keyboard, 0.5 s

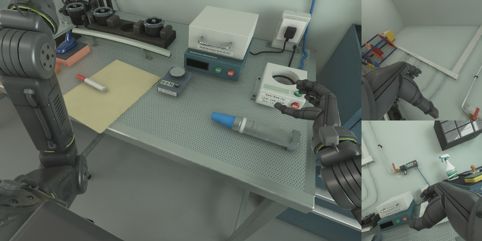R 240 297 322, -51 29 81, 73 -34 59, 58, tips 12 5 105, 18 76 105, 3 77 105, -10 77 102, -24 78 90. L -199 87 447, 60 -14 79, 77 38 -52, 81, tips 13 10 103, 18 -89 104, 3 -89 105, -11 -90 102, -24 -88 86. Camera 458, 0 76 65, 100 0 0

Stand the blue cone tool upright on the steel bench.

R> a1 f33 s8 k13 q6 l15 z4 middle 0 -1 0
